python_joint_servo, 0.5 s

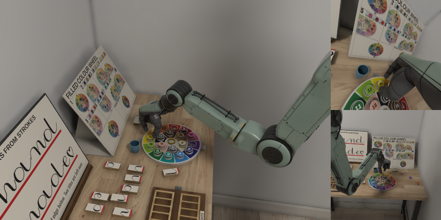R joints -10 9 97 -8 -69 13, 636 92 56, 0 0 -100, 100 -3 0, 17, tips 20 31 148, 21 81 149, 9 54 78, -13 51 69. Torso joints 713. Base. Camera -24 707 815, 56 -59 -59, -72 -70 2
arm.servo_j([-0.176, 0.153, 1.686, -0.134, -1.201, 0.219])
arm.gripper.move(0.017)
arm.move_thumb(0.020, 0.031, 0.148)
arm.move_index(0.021, 0.081, 0.149)
arm.move_middle(0.009, 0.054, 0.078)
arm.move_ring(-0.013, 0.051, 0.069)
torso.move(0.713)
base.move(0.000, 0.000, 0.000)

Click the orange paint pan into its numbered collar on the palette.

arm.servo_j([0.078, 0.250, 1.655, 0.112, -1.265, -0.279])
arm.gripper.move(0.021)
arm.move_thumb(0.020, 0.028, 0.148)
arm.move_index(0.019, 0.084, 0.150)
arm.move_middle(0.008, 0.052, 0.089)
arm.move_ring(-0.013, 0.048, 0.080)
